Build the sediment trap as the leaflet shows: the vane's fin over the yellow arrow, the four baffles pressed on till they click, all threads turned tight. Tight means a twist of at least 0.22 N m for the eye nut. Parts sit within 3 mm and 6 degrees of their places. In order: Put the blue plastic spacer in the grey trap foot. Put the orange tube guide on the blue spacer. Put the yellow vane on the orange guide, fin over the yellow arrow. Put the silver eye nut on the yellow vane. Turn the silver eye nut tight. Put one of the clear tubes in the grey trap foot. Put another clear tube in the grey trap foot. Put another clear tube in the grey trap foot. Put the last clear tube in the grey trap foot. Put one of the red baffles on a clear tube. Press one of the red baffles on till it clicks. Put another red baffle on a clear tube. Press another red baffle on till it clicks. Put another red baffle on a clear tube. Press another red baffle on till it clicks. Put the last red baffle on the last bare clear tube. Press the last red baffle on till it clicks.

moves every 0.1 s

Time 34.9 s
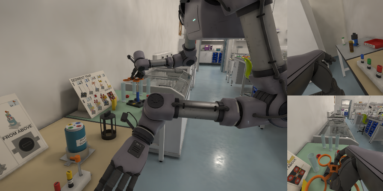C517 R479562567453585522555509583009t514529608i522560610m505545563r488542556l472540551e569517530 L475589338455589490522521595096t515512623i526395624m505394625r484394622l460398603e583537349

R517486543500511499500
R516493539501511500500
R512502527501509500500
R507509514500507500500
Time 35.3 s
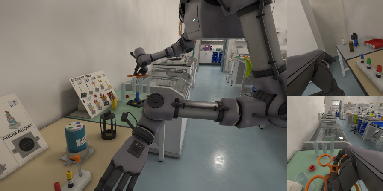C517 R485558583457585529567508574009t514529608i522560610m505545563r488542556l472540551e569501542 L475589338455589490522521595096t515512623i526395624m505394625r484394622l460398603e583537349

R502509504
R501505501500502499500
hold
Rt503509497i499490495r500501500l500500499
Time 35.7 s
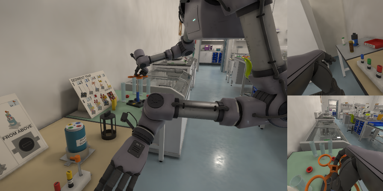C517 R486561584458586531570508571009t514529608i522560610m505545563r488542556l472540551e568505539 L475589338455589490522521595096t515512623i526395624m505394625r484394622l460398603e583537349

hold
hold
R499499500500501501500
R498500500501503501500
